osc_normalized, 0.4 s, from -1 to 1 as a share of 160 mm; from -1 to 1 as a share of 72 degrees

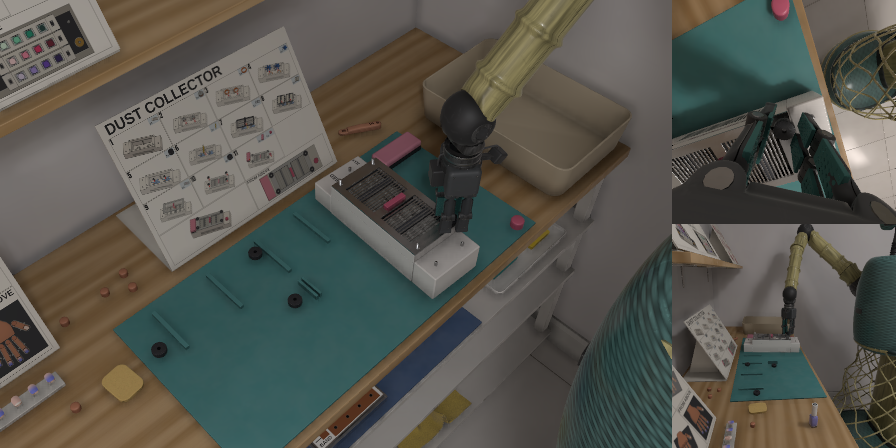R 550 -186 107, 0 0 -100, -75 66 0, 31. Base. Camera 82 604 1124, 45 -47 -76, -73 -69 0

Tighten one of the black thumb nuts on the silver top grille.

[-0.003, 0.000, -0.001, -0.001, 0.000, 0.638, 0.44, 0.000, 0.000, 0.000]
